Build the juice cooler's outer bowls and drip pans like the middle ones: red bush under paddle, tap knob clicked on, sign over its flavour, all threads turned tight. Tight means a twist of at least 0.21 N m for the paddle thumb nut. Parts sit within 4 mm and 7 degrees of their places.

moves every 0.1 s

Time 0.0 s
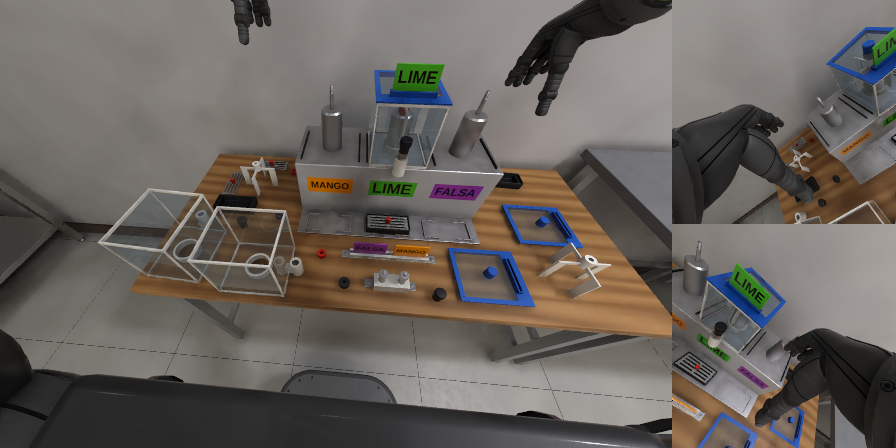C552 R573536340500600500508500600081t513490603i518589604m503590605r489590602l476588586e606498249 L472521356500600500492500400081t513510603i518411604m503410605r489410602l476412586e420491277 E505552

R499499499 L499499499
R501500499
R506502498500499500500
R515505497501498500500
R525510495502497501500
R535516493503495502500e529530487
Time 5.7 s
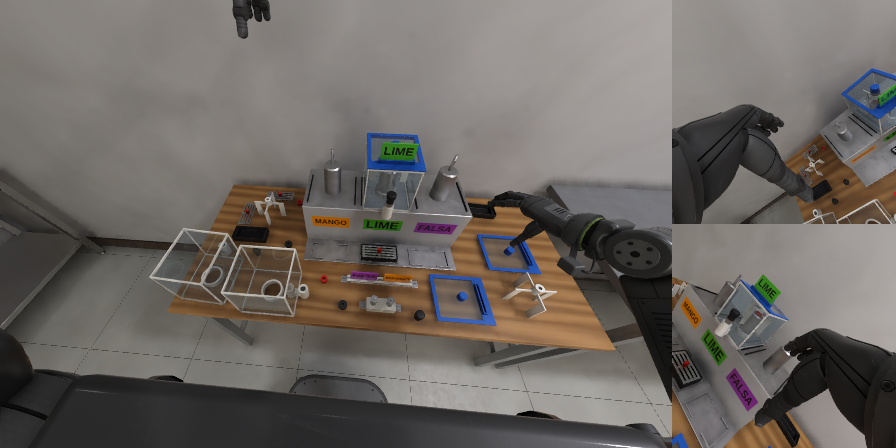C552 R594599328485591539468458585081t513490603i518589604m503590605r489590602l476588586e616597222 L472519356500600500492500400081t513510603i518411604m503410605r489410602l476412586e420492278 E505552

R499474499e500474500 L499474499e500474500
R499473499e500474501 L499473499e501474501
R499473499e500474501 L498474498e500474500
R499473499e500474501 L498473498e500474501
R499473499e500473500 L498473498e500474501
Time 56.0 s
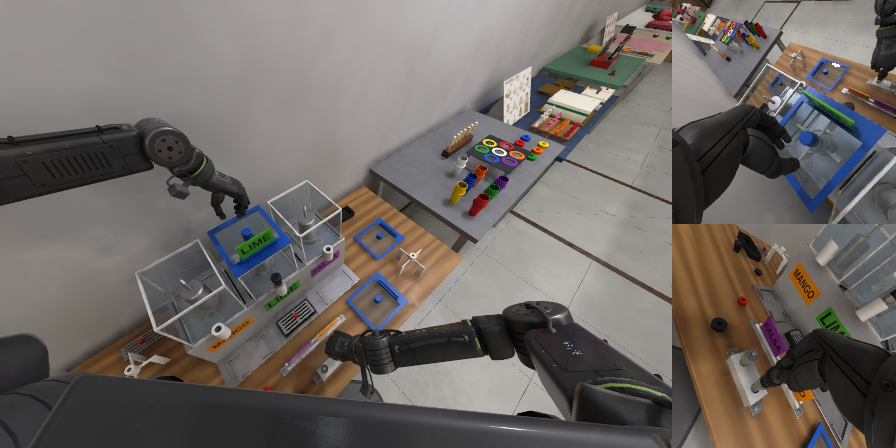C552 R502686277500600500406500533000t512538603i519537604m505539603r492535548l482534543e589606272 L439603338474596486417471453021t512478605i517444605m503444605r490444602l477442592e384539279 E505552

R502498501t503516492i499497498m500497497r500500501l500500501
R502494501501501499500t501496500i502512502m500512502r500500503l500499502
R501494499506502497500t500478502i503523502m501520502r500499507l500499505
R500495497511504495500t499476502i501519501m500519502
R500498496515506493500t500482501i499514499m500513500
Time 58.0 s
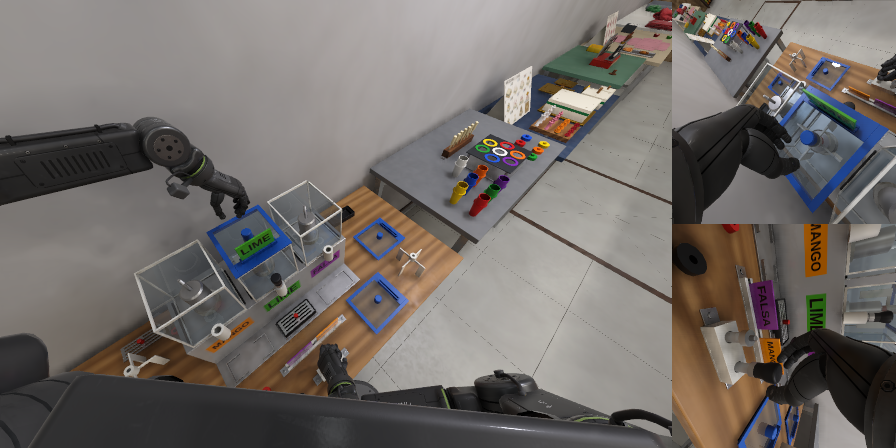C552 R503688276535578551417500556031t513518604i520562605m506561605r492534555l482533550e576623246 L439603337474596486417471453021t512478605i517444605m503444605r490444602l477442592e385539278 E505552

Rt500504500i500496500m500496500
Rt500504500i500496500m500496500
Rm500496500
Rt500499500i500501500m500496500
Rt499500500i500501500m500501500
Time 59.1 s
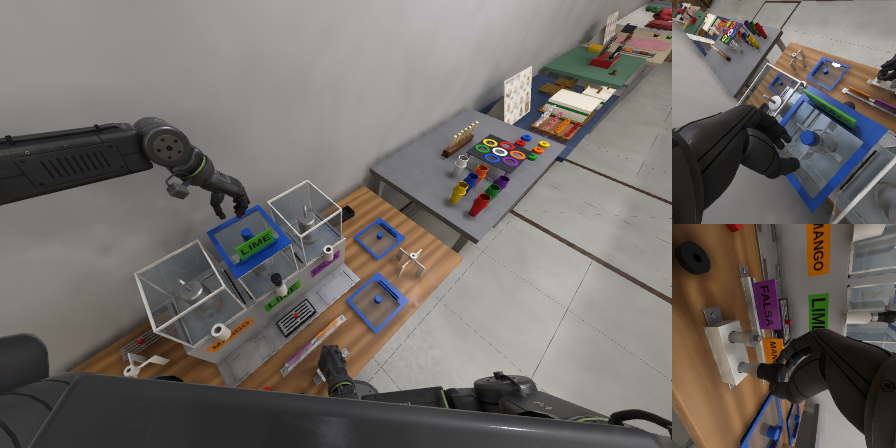C552 R503689276535579551417500556021t513523604i520557605m505555605r492534552l483533547e576623246 L439603337474596486417471453021t512478605i517444605m503444605r490444602l477442592e385539278 E505552

Ri499494499r500500498l500500498
R501495499t501511497r500500498l500500498
R501489499r500500498e505499495
R500482500t501512497r500500498l500501498e508499490
R500477502500498500500i499493498e510499486
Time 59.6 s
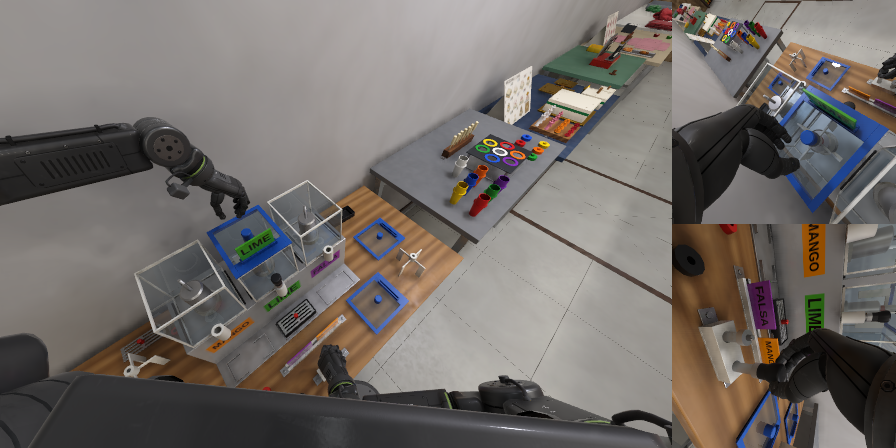C552 R503685276535579551417501556021t513523604i520558605m505555605r492533549l482534544e577623244 L439603337474596486417471453021t512478605i517444605m503444605r490444602l477442592e385539278 E505552

R500471507500495500500t501512497m500494498r500501498e513497491
R500468513500492500500t501514496i499492498l500501499
R500465522501487500500
R499464529501483500500r499501499
R499462535501480500500
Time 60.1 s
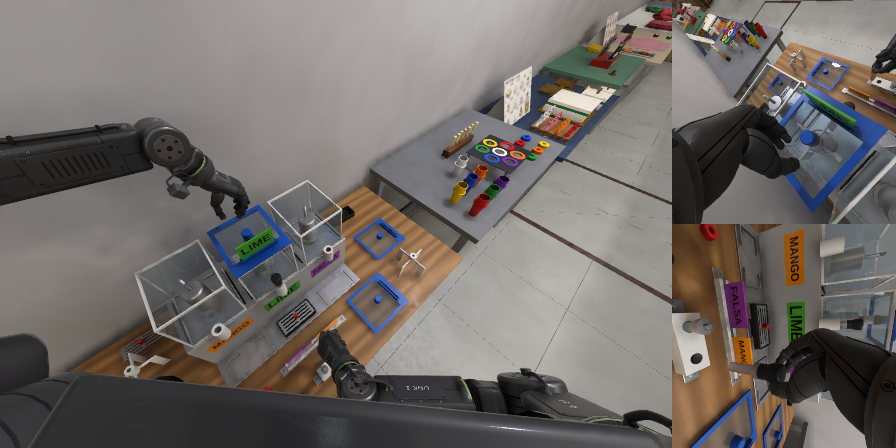C552 R502671285526579556409501541020t512523604i520557605m505555605r492535547l482535543e584620247 L439603338474596486417471453021t512478605i517444605m503444605r490444602l477442592e385539278 E505552

R498461538500478501500
R499461539500478501500e522469548
R498461539500477501500
R498461539500477500500
R498461540500477500500
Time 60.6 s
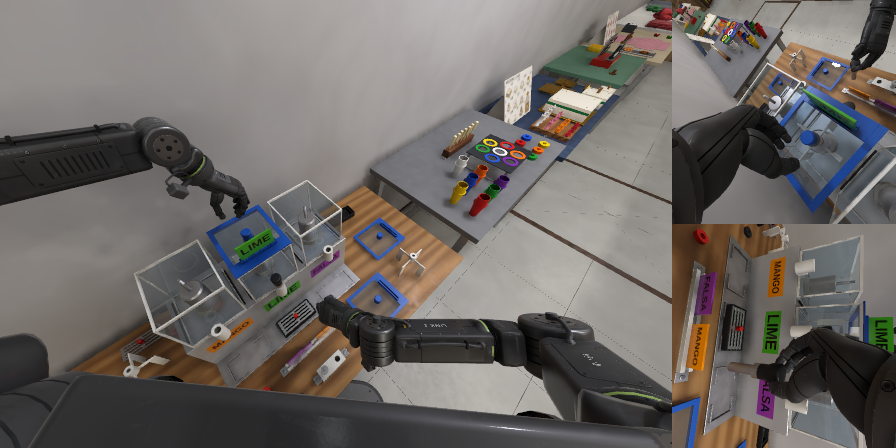C552 R500654302505579561400501508020t512523604i520557605m505555605r491535547l482535543e593606267 L439603337474596486417471453021t512478605i517444605m503444605r490444602l477442592e384539278 E505552

R499460540500477500500
R499460540500477501500
R498461540500477501500
R498462540500477501500e497422548
R498462540500477500500e486408549
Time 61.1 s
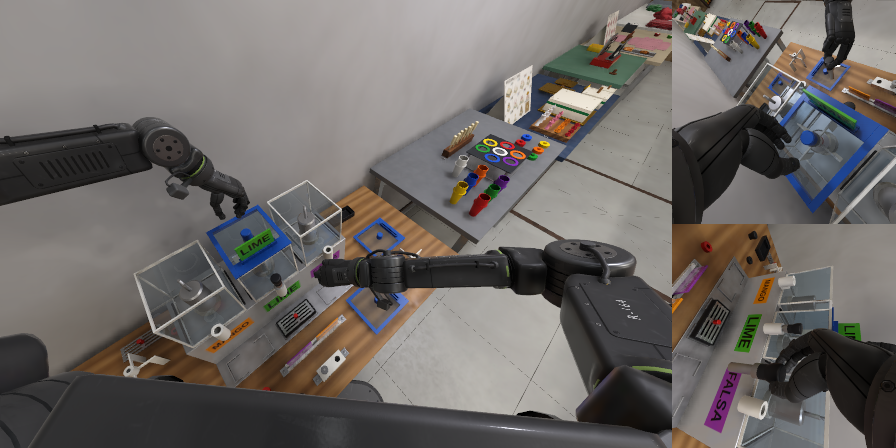C552 R498638319483578560404500473020t512523604i520557605m505555605r491535547l482535543e596581287 L439603337474596486417471453021t512478605i517444605m503444605r490444602l477442592e384539277 E505552

R497462540500477500500
R498465541500477500500
R500469544500479500500e422384531
R502476543501481500500e425416517
R502484536500482499500e446461508
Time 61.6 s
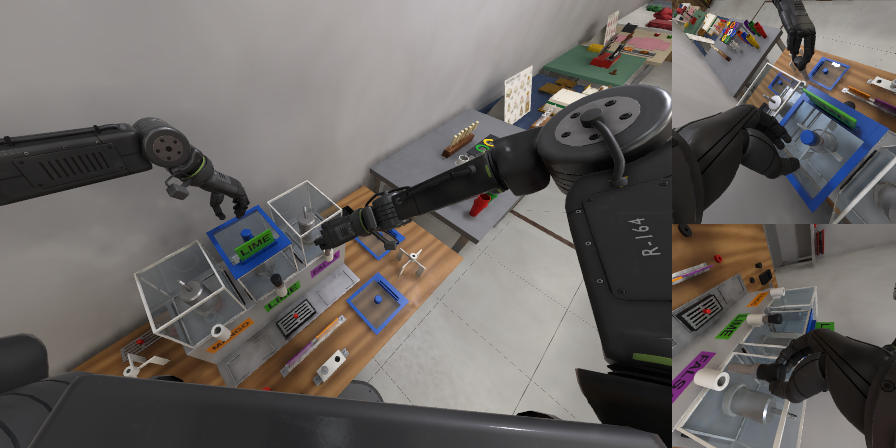C552 R496625337464578552417500444020t512523604i520557605m505555605r491535547l482535543e575536302 L439603337474596486417471453021t512478605i517444605m503444605r490444602l477442592e385539277 E505552

R501495524500485499500t500513496r500501500e468494506
R502505516499490499500e484512506
R502511508500495499500e492516505
R501512503e498517504
R500509500e499511502
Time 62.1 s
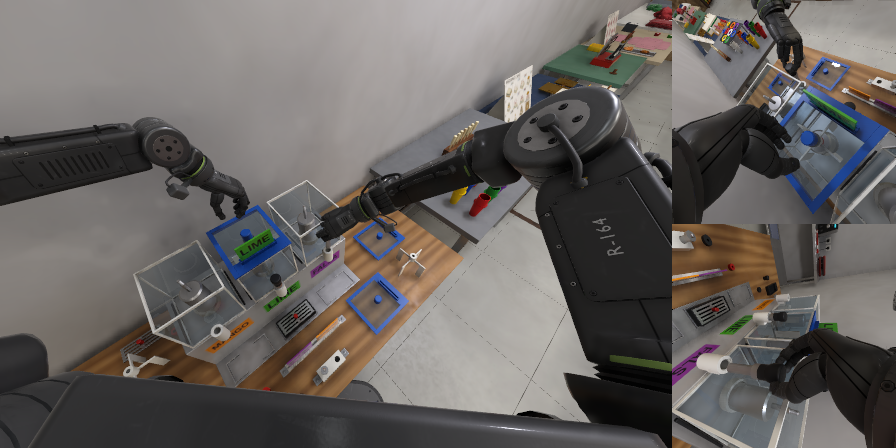C552 R496628343459579546425500434020t511523604i520557605m505555605r491536547l482535543e566537304 L439603337474596486417471453021t512478605i517444605m503444605r490444602l477442592e384539277 E505552

R500504498500500500500
hold
hold
hold
hold
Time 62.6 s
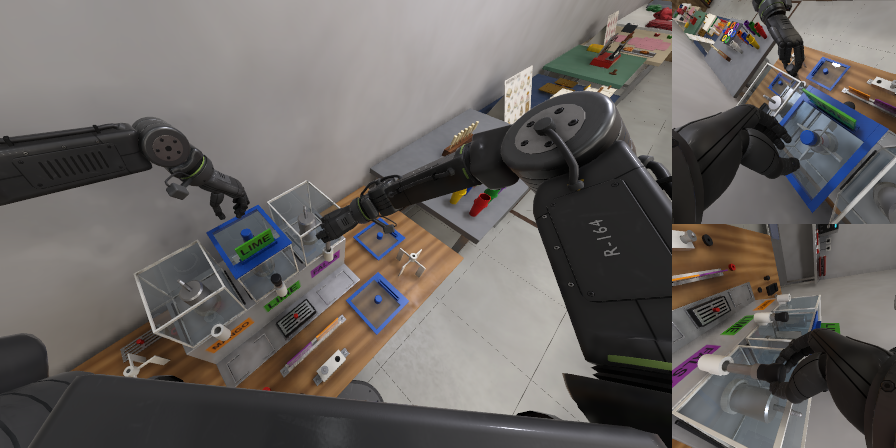C552 R496628343459579546425500434020t511523604i520557605m505555605r491536547l482535543e567538305 L439603337474596486417471453021t512478605i517444605m503444605r490444602l477442592e384539277 E505552

hold
R501499499499500500500
R501500499497500500500
R501501500e497504501
R501502499498500500500e499508502
R501503499e503509501
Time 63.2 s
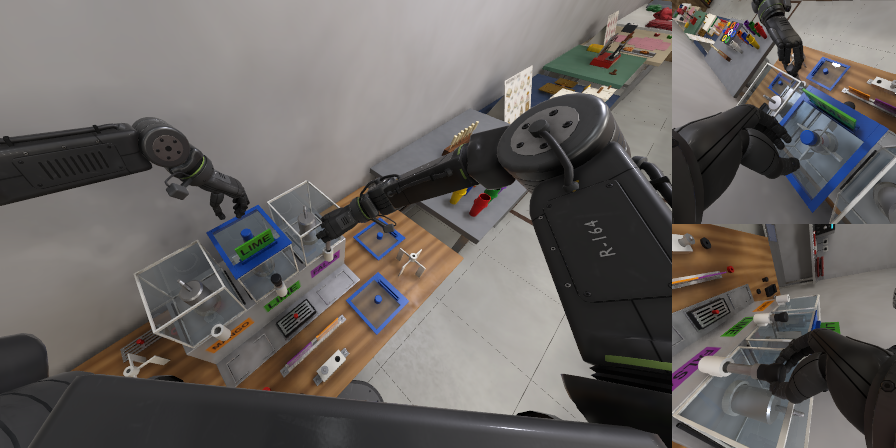C552 R496629343459580544425498434020t511523604i520557605m505555605r491536547l482535543e566539305 L439603337474596486417471453021t512478605i517444605m503444605r490444602l477442592e384539277 E505552

R501504498e504510501
R501504498e503510501
R501504498e502509501
R501503499e501508501
hold
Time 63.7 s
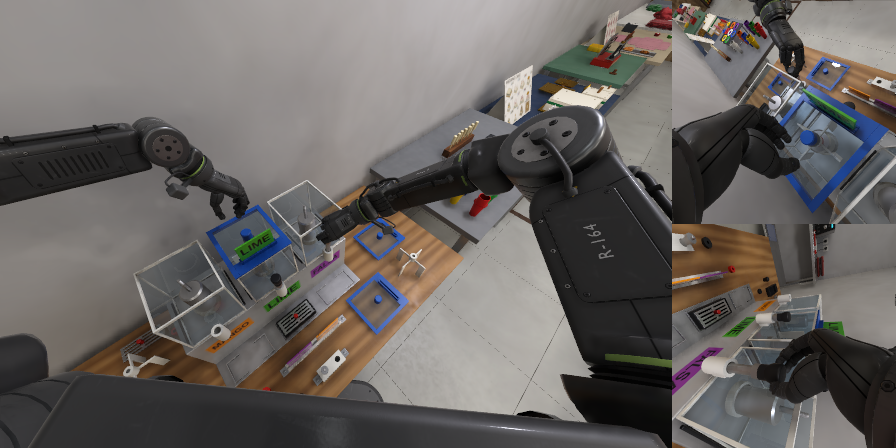C552 R496631343459580544425498434020t511523604i520557605m505555605r491536547l482535543e568542305 L439603337474596486417471453021t512478605i517444605m503444605r490444602l477442592e384539277 E505552

hold
Rt502513497
R501499498
hold
R501500498
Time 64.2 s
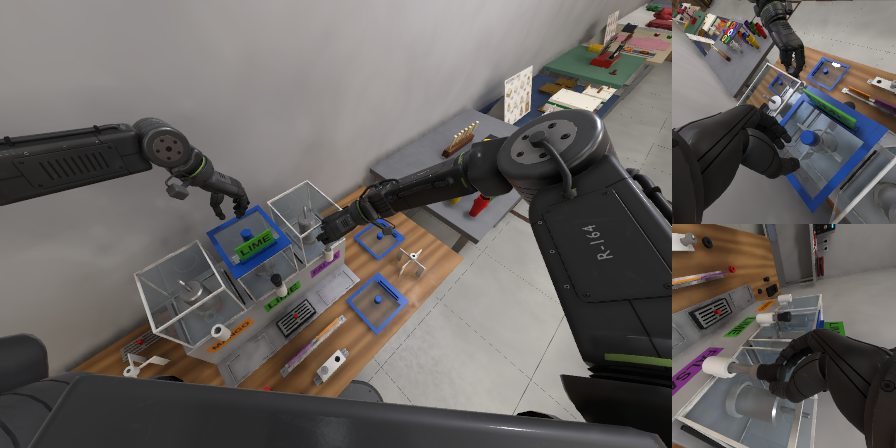C552 R496631343459580544425498434020t512523604i520557605m505555605r491536547l482535543e568543305 L439603337474596486417471453021t512478605i517444605m503444605r490444602l477442592e384539277 E505552

R501503499
R501506499
R501510498e502515501
R501512498e502517501
R501514498e501518501
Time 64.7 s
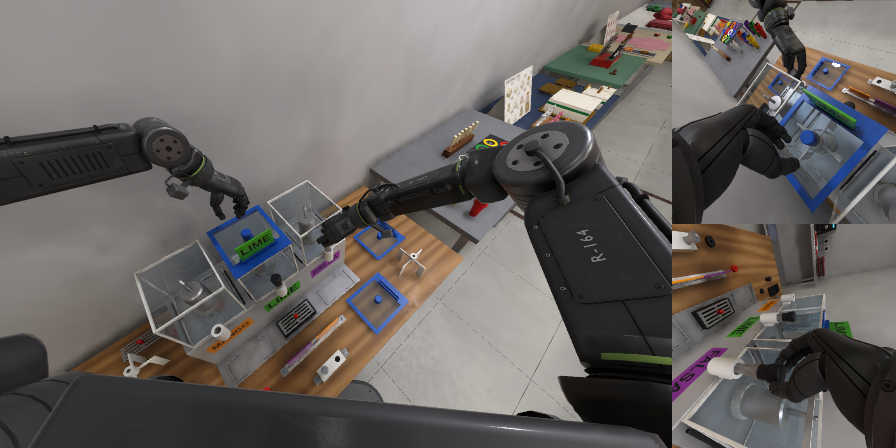C552 R496635343459580544425498434020t512523604i520557605m505555605r491536547l482535543e569547305 L439603337474596486417471453021t512478605i517444605m503444605r490444602l477442592e384539277 E505552

R502514499e500517501
R501513499e500517500
R501512499e500516500
R501508499e501514500
R502506499
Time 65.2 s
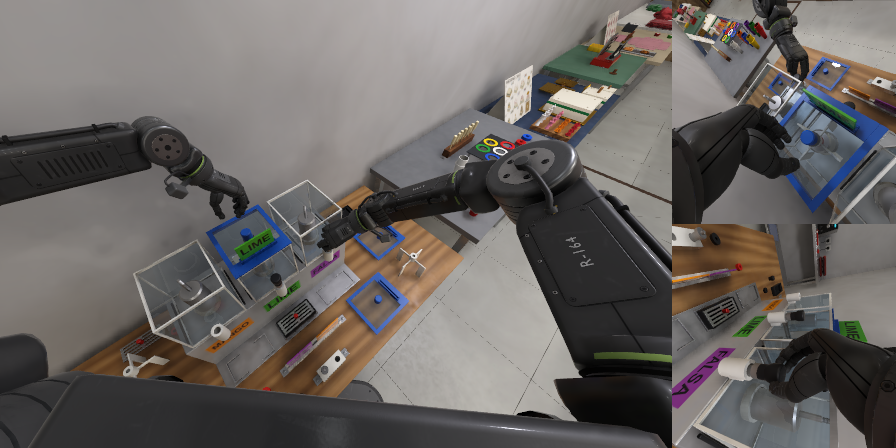C552 R496641343459580544425498434020t512523604i520557605m505555605r491536547l482535543e569553305 L439603337474596486417471453021t512478605i517444605m503444605r490444602l477442592e384539277 E505552

hold
hold
hold
hold
Rt501509498i499495499m500496499 L492496497
R500499499t500502500i500499500m500499500 L483493494
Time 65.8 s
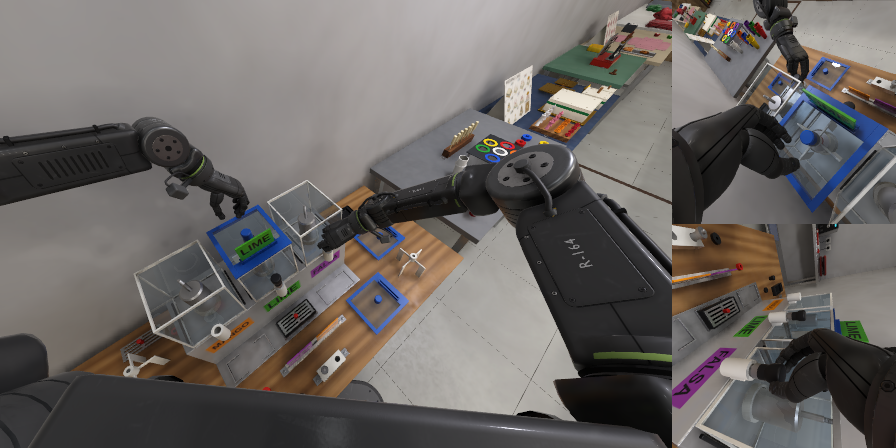C552 R496641343459580544425498434020t512523604i520557605m505555605r491536547l482535543e570554305 L438603337474596486417471453021t512478605i517444605m503444605r490444602l477442592e384539277 E505552

R500498499t500499500i500501500m500501500e501505500 L473490491
R500497499t500499500i500501500m500501500e503504499 L468488489
R501495499t500498500i500502500m500502500e504502499 L466487489
R502491499t500498500i500503500m500503500e503498500 L466487489
R503486498t500497500m500503500e506493499 L469488490
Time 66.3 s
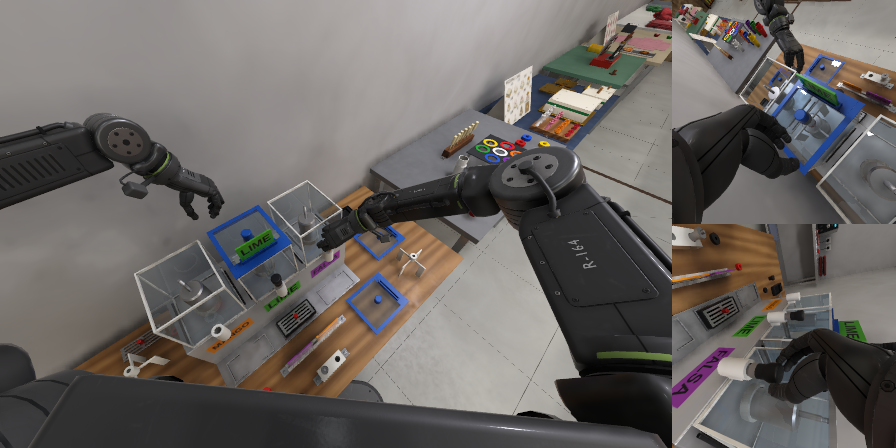C552 R496640343459580544425498434026t512520605i520560605m505558605r491536547l482535543e572554305 L425598333475596486417471453021t512478605i517444605m503444605r490444602l477442592e379543266 E505552

R505481497i500501500r500500501l500500502e510490498 L473490491
R511478494t501498500m500501500r500498505l500499503e514484497 L483493494e497504492
R519477490m500501500r500499504l500498505 Le499501497
R530477485
R540479480r500500502l500500502
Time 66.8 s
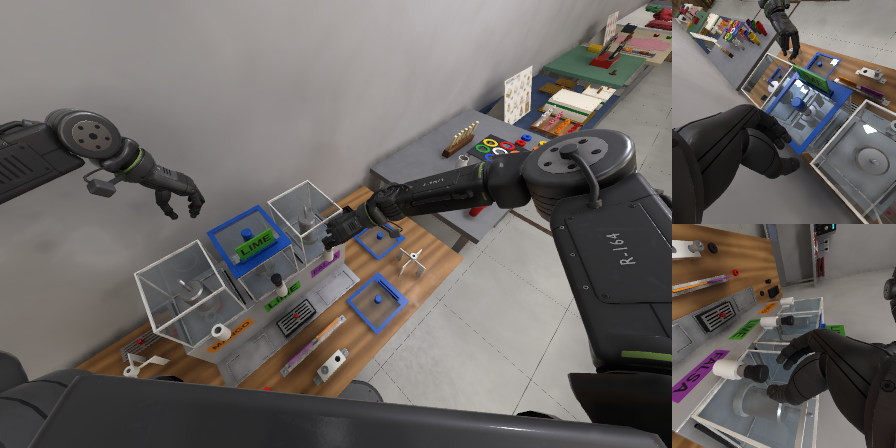C552 R502631341460580544425498434030t512518605i520561605m505560605r491535551l482533547e579547303 L417596331475596486417471453021t512478605i517444605m503444605r490444602l477442592e377545261 E505552

R549480476l501500501
R554481473r500500502l501500501e550485473
R556481471r500500502l500500501e553490467
R557482471499499500500l500500502e556496460
R557482471e554499455
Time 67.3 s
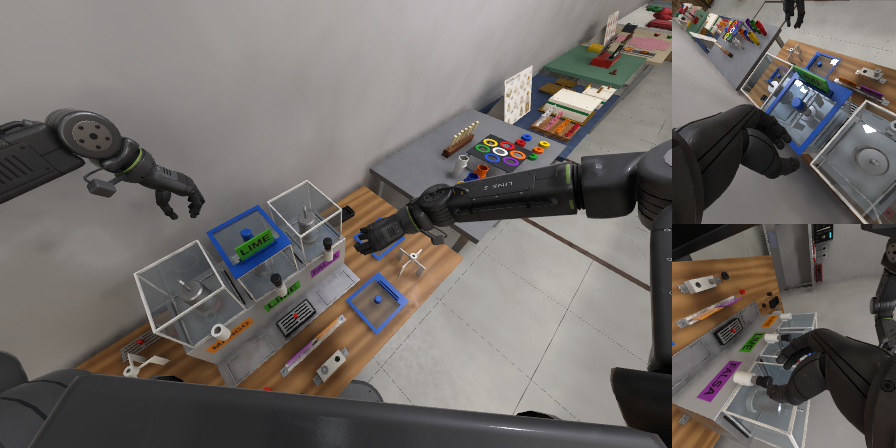C552 R524623330459580544425498434030t512518605i520561605m505560605r492534554l482533549e601540290 L417596331474596486417471453021t512478605i517444605m503444605r490444602l477442592e376545261 E505552

R557482471r500500501e551502450
R557482471e548507445
R557482472e544512441
R554483473e537515442
R550485475e530516444
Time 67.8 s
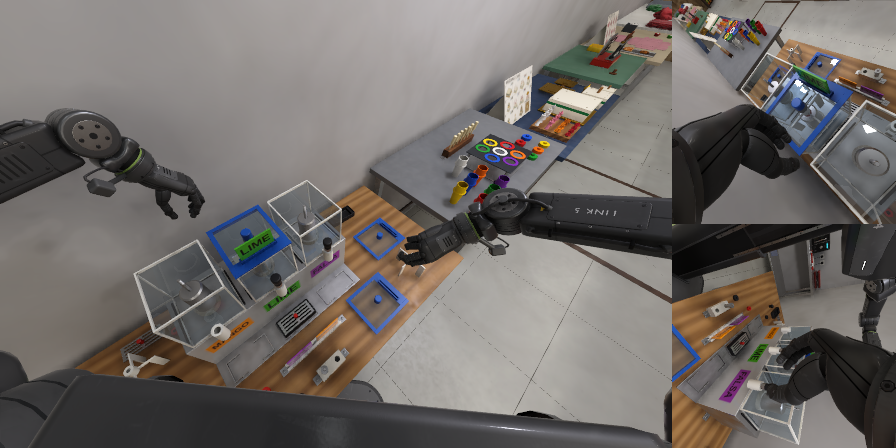C552 R547615318459580544425498434030t512518605i520561605m505561605r492534555l482533550e622543266 L417596331474596486417471453021t512478605i517444605m503444605r490444602l477442592e376545262 E505552

R543488479e522515452
R535491483e514513463
R522494489e508508477
hold
hold
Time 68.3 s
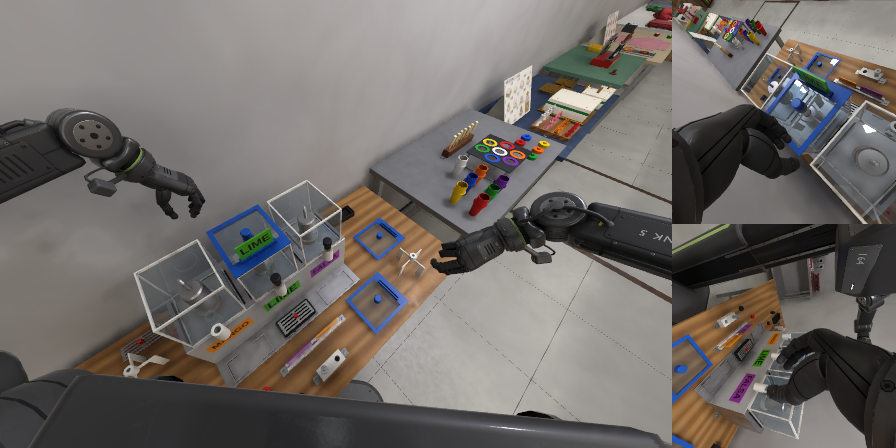C552 R561611312459580544425498434030t512518605i520561605m505561605r492534555l482533550e628548251 L417596332474596486417471453021t512478605i517444605m503444605r490444602l477442592e376545262 E505552

hold
hold
L500499498 B500500501
B500500508
B500500520
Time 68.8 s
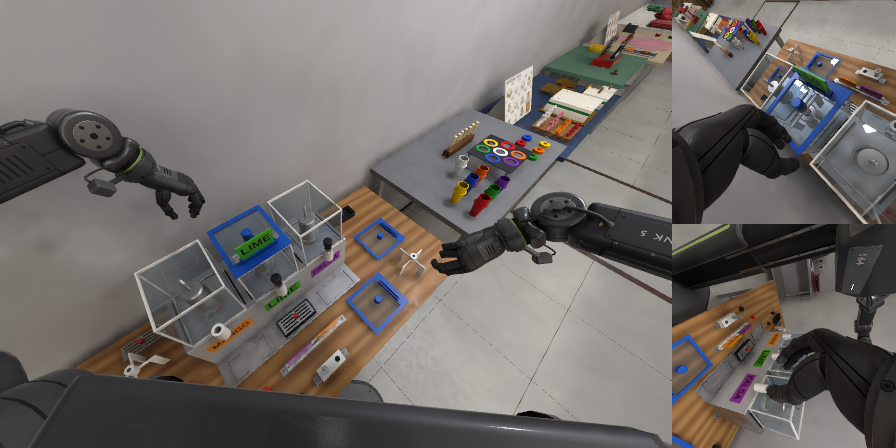C552 R561611312459580543425498434030t512518605i520561605m505561605r492534555l482533550e628548250 L417596331474596486417471453021t512478605i517444605m503444605r490444602l477442592e376545262 E505552

B500500535
B499500549
B499500561
B499500570
B499500575
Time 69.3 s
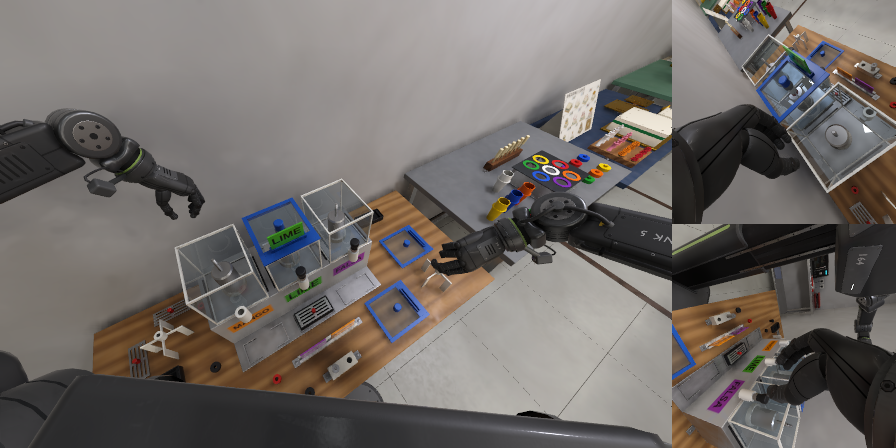C552 R561611312459580543425498434030t512518605i520561605m505561605r492534555l482533550e628548250 L417596331474596486417471453021t512478605i517444605m503444605r490444602l477442592e376545262 E505552

B499500577
B499500576
B499500573
B499500565
B500500555
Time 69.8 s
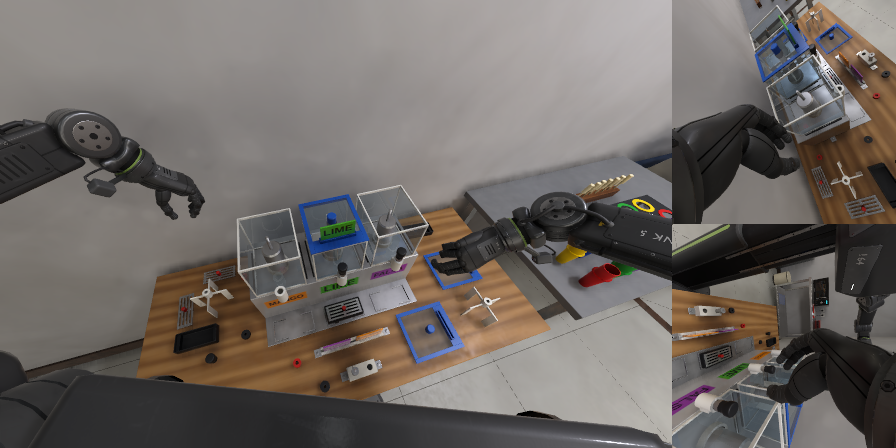C552 R561611312459580543425498433030t512518605i520561605m505561605r492534555l482533550e629548250 L417596331474596486417471453021t512478605i517444605m503444605r490444602l477442592e376545262 E505552

B500500542
B500500528
B500500513
hold
hold
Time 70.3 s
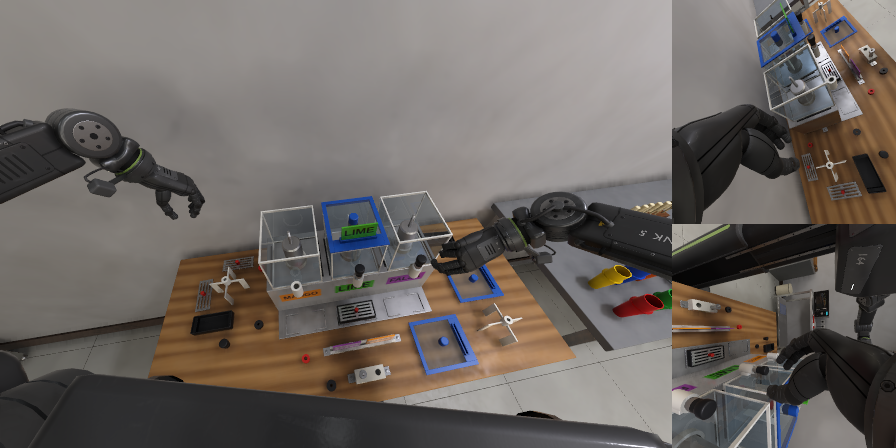C552 R561611312459580543425498434030t512518605i520561605m505561605r492534555l482533550e629548251 L417596331474596486417471453021t512478605i517444605m503444605r490444602l477442592e376545262 E505552

hold
hold
hold
R500501499 L500501499
R500507499e500507501 L500507499e500507501
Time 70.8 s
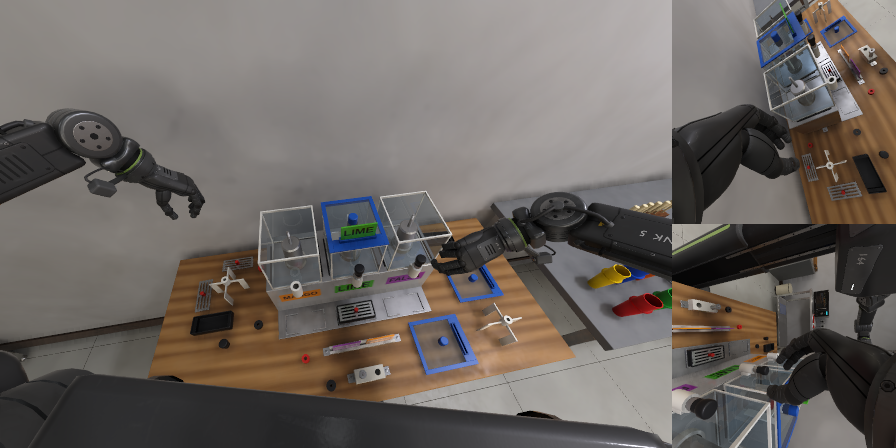C552 R561611312459580543425498434030t512518605i520561605m505561605r492534555l482533550e628548251 L417596332474596486417471453021t512478605i517444605m503444605r490444602l477442592e376545262 E505552

R500516499e500515502 L500516499e500515501
R500525499e499521503 L500525499e500520501
R500524499e499521503 L500524499e501521502
R500524499e499522502 L500524499e500521501
R500520498e500521500 L500520498e501521501
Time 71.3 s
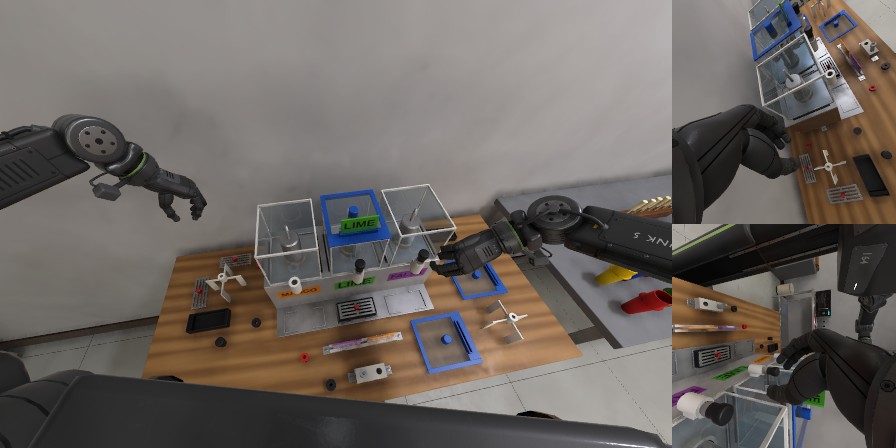C552 R561613312459580543425498433030t512518605i520561605m505561605r492534555l482533550e628548251 L417598332474596486417471453021t512478605i517444605m503444605r490444602l477442592e376544262 E505552

R500522498e500523500 L500521498e500522501
R500521498e500522501 L500520498e501521501
R500521499e500523501 L500520499e501522501
R500516499e500522499 L500516499e501522501
L500509499
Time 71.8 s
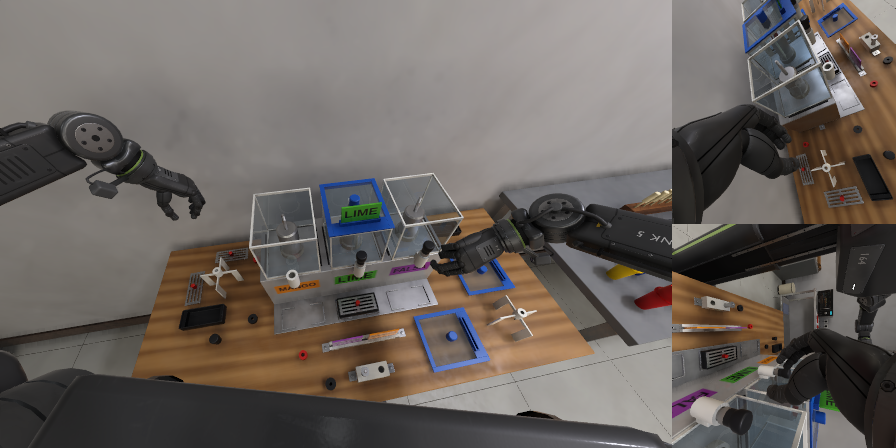C552 R561611312459580543425498434030t512518605i520561605m505561605r492534555l482533550e628547251 L417596331474596486417471453021t512478605i517444605m503444605r490444602l477442592e376543262 E505552

hold
hold
hold
hold
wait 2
Lt500505501i500494502m500497501r500501499
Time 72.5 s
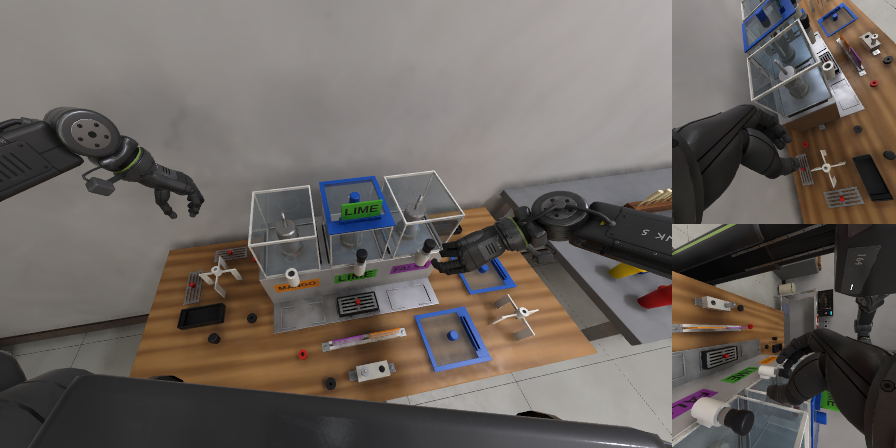C552 R561610312459580543425498434030t512518605i520561605m505561605r492534555l482533550e628547250 L417595331474596486417471453021t512478605i517444605m503444605r490444602l477442592e376544262 E505552

Lt500515501i501482502m501487502r501513492l501507497
Lt500526500i502474500m501476501r502523475l505521486
Lt500527498i502476497m502472499r502521464l506525470
Li502485497m502479498r501509467l502516464
Li501493498r500500482
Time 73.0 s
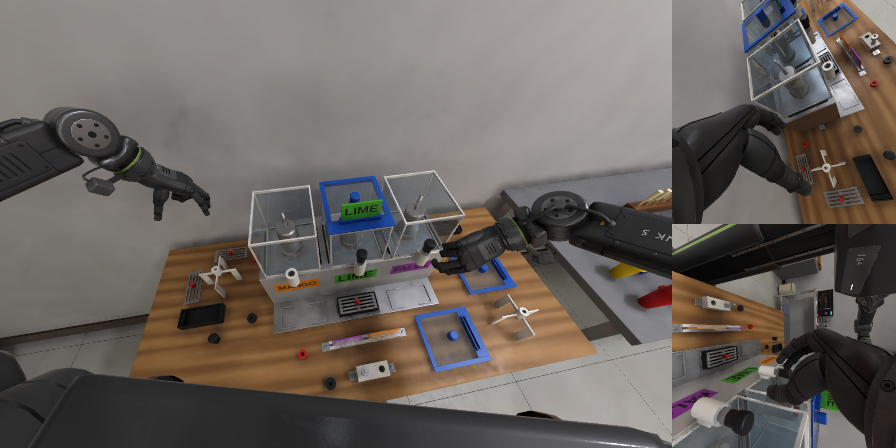C552 R561610312459580543425498434030t512518605i520561605m505561605r492534555l482533550e628547250 L417595331474596486417471453081t512507604i520413605m505414606r492468565l482469562e376544262 E505552

Lr500498491l500499490
Lr500499495l501499497
Lr500499497l500499498
Lr500500499l500500499
Ll500500499
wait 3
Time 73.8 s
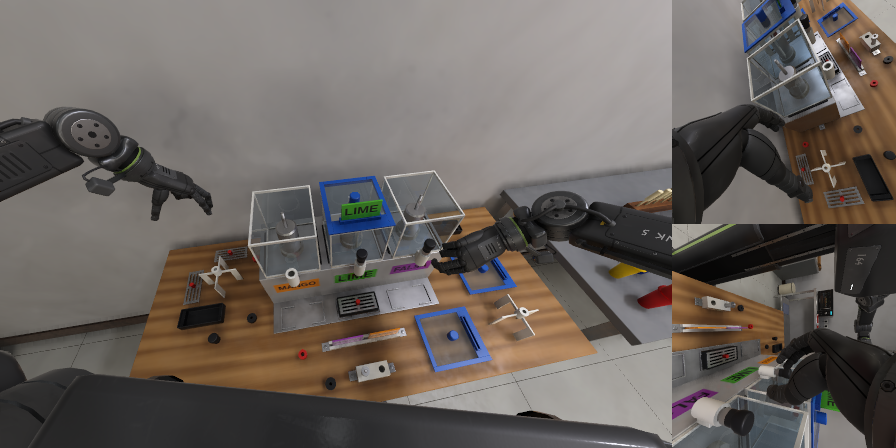C552 R561610312459580543425498434030t512518605i520561605m505561605r492534555l482533550e628547250 L417595331474596486417471453081t512510603i520411604m506410605r492466556l482467550e376544262 E505552

L501510502501497499500t500495501i500504501m500502500
L503522506501494498500t500489501i500511501m500507500
L504537511502491497500t500485501i500515501m500512500
L504546514503489496500t500487500i500512500m500512500
L504554516504487495500t500489500i500511500m500512500
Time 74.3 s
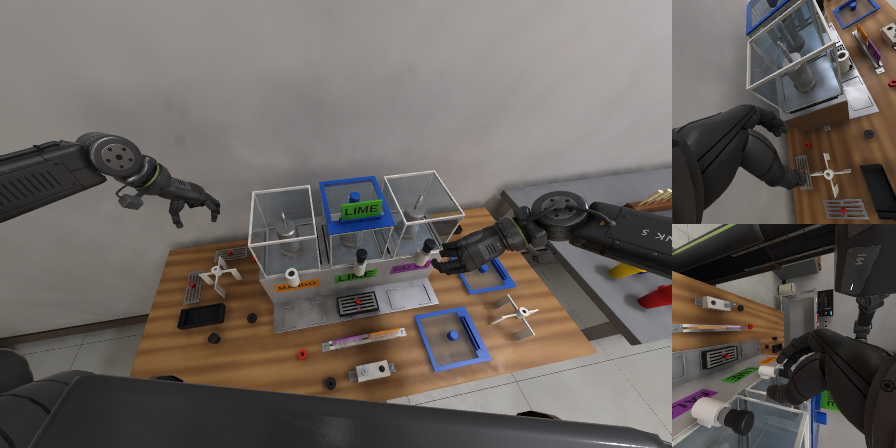C552 R561610312459580543425498434030t512518605i520561605m505561605r492534555l482533550e628547250 L418608336479597485422475443056t512494605i520427605m505423605r492466556l482467550e377545264 E505552

L505558517505485495500t500488500i500512500m500512500
Re501500501 L505562517505484495500t500492500i500505500m500512500e507516520
L506563517505484495500t500495500i500505500m500505500
L506563517506485495500t500497500i500503500m500505500
L506563518506485495500t501490498i499507499m500505499r500500499l500500499
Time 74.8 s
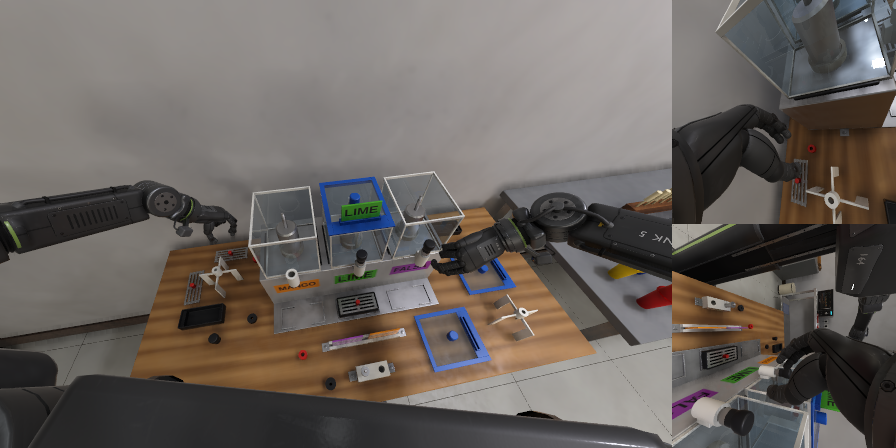C552 R561611312459580543425498434030t512518605i520561605m505561605r492534555l482533550e628548250 L421636344490599488435484426034t512483605i520438605m505436605r492466556l482467550e381552273 E505552

L506563518507484496500t500499500i500501500m500502500r500499500l500499500
L506563518506484496500m500501500r500499500l501500500e521530529
L506563518507484497500r500500501l500500501e524534528
L506562518507484497500t500502500
L506559517507486497500
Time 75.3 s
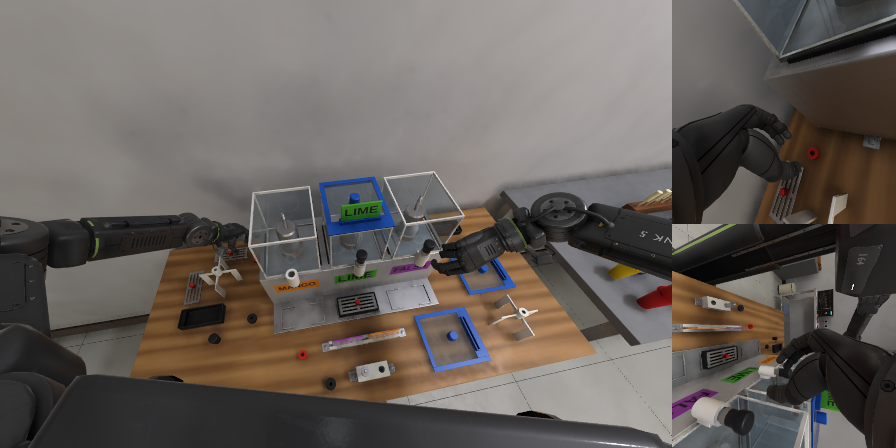C552 R561611312459580543425498434030t512518605i520561605m505561605r492534555l482533550e628548250 L424663352497600495454494411032t512483604i520438605m505438605r492466556l482467551e389565285 E505552

L506555515506488497500
L504548511505490498500l500500499
L502541507504492499500
L500530504
L500521502
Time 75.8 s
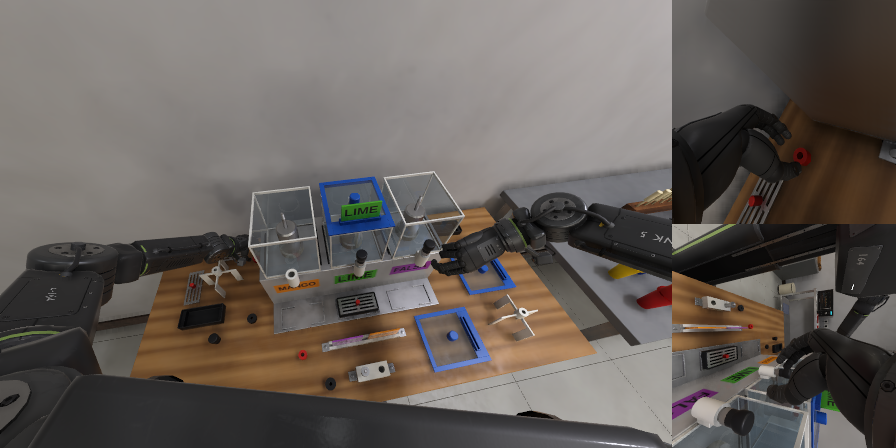C552 R561611312459580543425498434030t512518605i520561605m505561605r492534555l482533550e628548250 L425682357500600500465500406032t512483604i520438605m505438605r492466556l482467550e399583287 E505552

hold
L500504500
hold
hold
hold
L500503499
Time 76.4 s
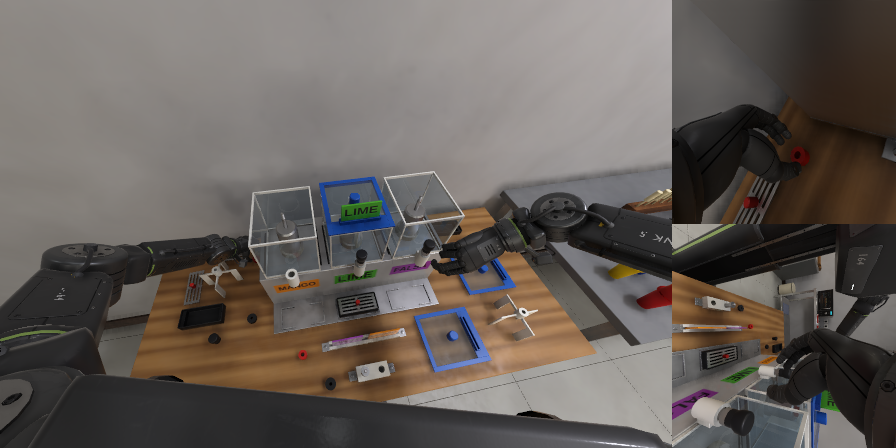C552 R561611312459580543425498434030t512518605i520561605m505561605r492534555l482533550e628548250 L425684357500600500465500406032t512483604i520438605m505438605r492466556l482467550e401585288 E505552

L499508499
L500513499
L500516500t500498500i500503500m500503500
L500514499t500495500i500506500m500505500
L500509500m500505500
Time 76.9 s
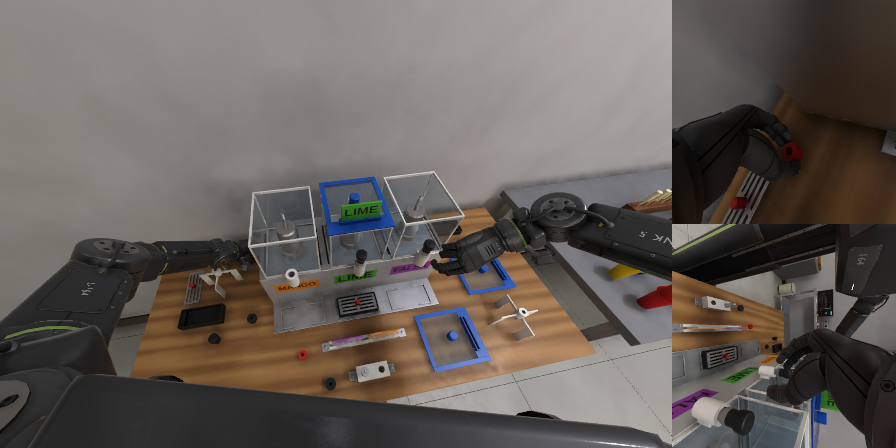C552 R561611312459580543425498434030t512518605i520561605m505561605r492534555l482533550e628548250 L425690357500600500465500406026t512480604i520442606m505442605r492466556l482467550e406587291 E505552

L500504499t500496500i500506500m500505500
R500499499 Lt500496500i500506500m500505500
Lt500496500i500506500m500505500
Lt500498500i500502500m500501500r500500499
Lt501492498i499503498m500502498r500500498
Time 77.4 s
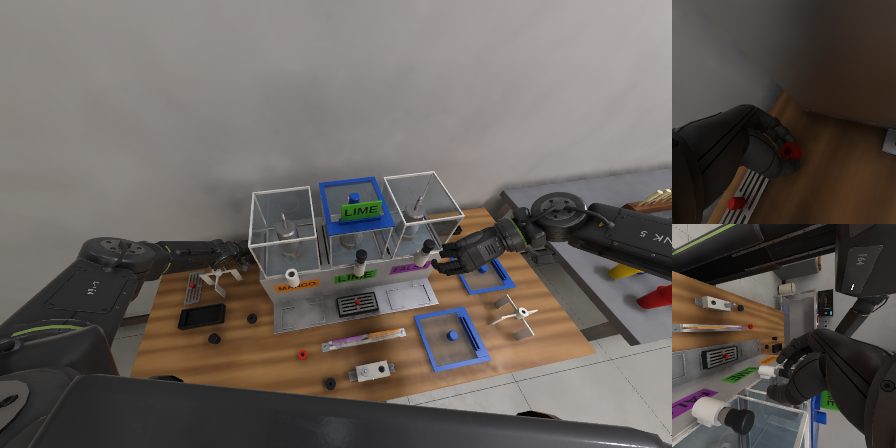C552 R561611312459580543425498434030t512518605i520561605m505561605r492534555l482533550e628548250 L425690357500600500465500406020t512479605i520447606m505446606r492466555l482467550e407587292 E505552

Lt502486496i499506497m500505497r500500497l501500498
Lt502484495i499507497m499506497
Li498508498m499507498r500500498l501500498
Lr500500498l501500498
Lt501486496i498509498r500500498
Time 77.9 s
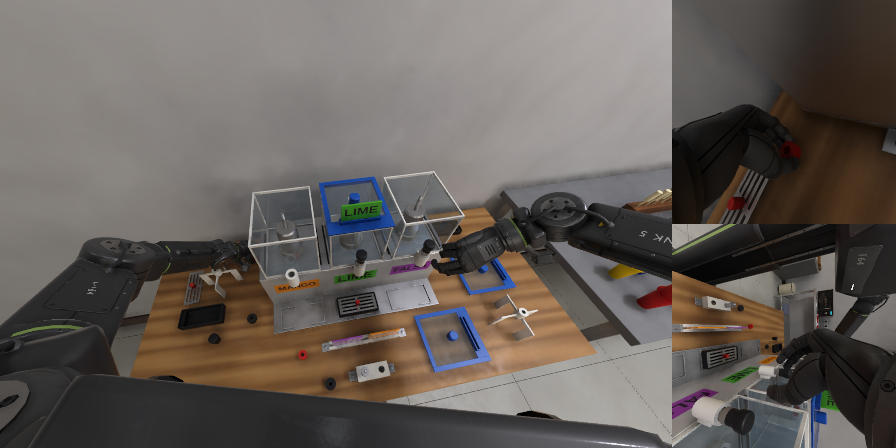C552 R561611312459580543425498434030t512518605i520561605m505561605r492534555l482533550e628548250 L425690357500600500465500406017t513476604i520446606m505446605r492466552l483467547e408587292 E505552

Lr500500498l500500498
L500499499
L500495499r500500498l500500498
L500490498
L501480498
L502470497r500499498l500499499
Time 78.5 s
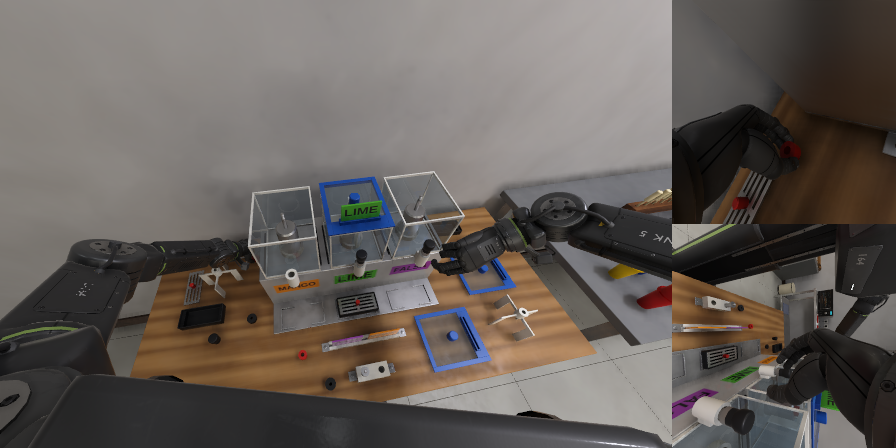C552 R561611312459580543425498434030t512518605i520561605m505561605r492534555l482533550e628548250 L425688357500600500465500406017t513477604i520447606m505446605r492466549l482467544e404586290 E505552

L504458497500501499500
L505448497
L507440496500502499500e471464489
L507435496500503500500r499499499l500499499
L508432495500503500500
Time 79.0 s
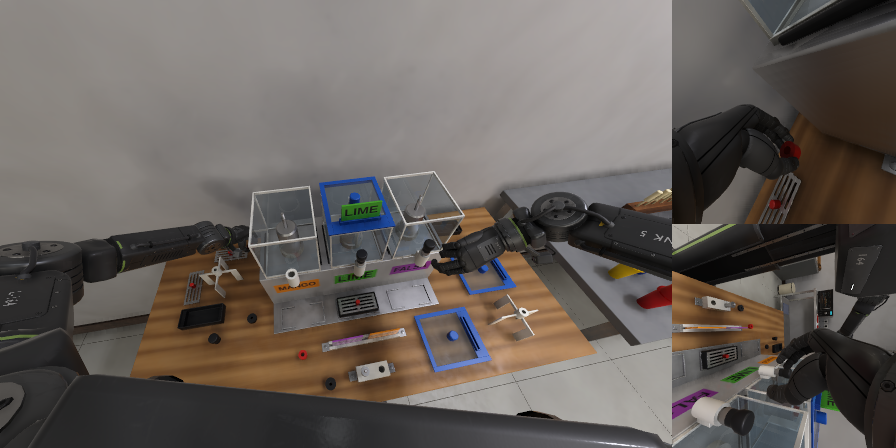C552 R561611312459580543425498434030t512518605i520561605m505561605r492534555l482533550e628548250 L427665357500600501463500407017t513477604i520447606m505446605r492465547l482466543e391575283 E505552

L508431495499503500500
L509431494499503499500
L509431494499503499500
L510431494499503499500
L510431495500504500500
